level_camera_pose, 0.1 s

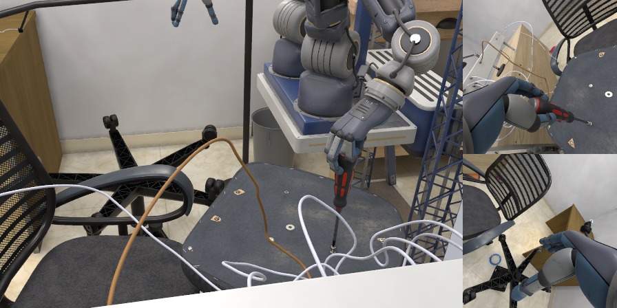R -89 337 1220, 0 100 0, -98 0 -18, 81, tips 13 -10 103, 18 89 104, 3 90 105, -11 90 102. L 192 429 689, -4 100 -3, 84 5 54, 21, tips 13 -20 104, 19 -52 105, 5 -55 105, -8 -36 47. Camera 1289, 0 51 86, 100 -1 0
R478584555500600500402500482081t500500500i500500500m500500500r500500500 L548607422496600497584505554021t500500500i500500500m500500500r500500500

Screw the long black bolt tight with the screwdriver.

L548607422498600496550505586006t501479494i499505498m500515493
